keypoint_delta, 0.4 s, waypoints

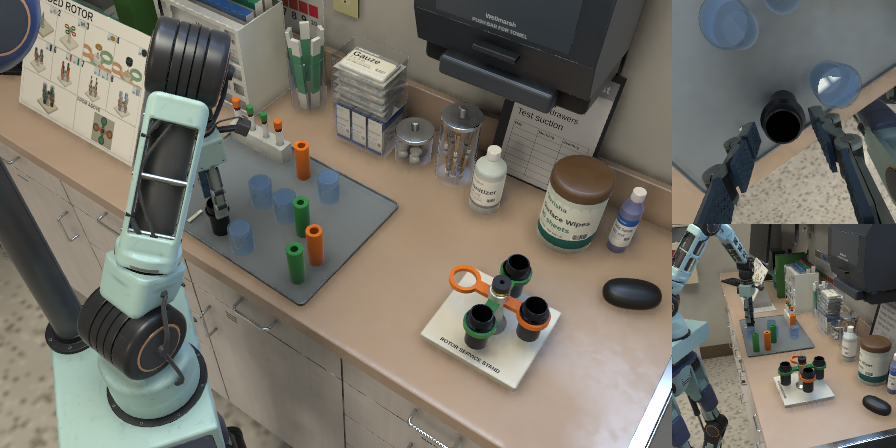R -271 976 933, 0 100 -1, 50 0 -87, 55. Base. Camera 1077, -2 75 66, 100 3 0

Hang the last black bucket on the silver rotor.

R500505500500500500500500500 B500500500
